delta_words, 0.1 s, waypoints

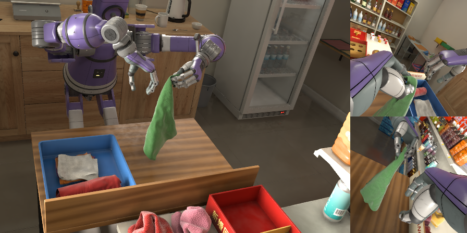R -27 588 1126, 1 100 -9, 100 0 7, 36, tips 15 22 124, 21 72 125, 4 72 125, -13 73 122. L 85 580 1217, -84 46 -29, -31 3 95, 0, tips 15 -44 123, 21 -56 125, 4 -53 124, -12 -51 122. Base. Camera 927, 8 52 85, 99 -16 0

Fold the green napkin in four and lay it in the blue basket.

R left 4 down 5 away 1 tipaway 1 cw 3 open 1t500499500i500500500m500500500r500501500 L right 3 up 3 away 2 tipnear 2 cw 2 tipright 4t501490496i499509497m501502499r500499500 B500499500
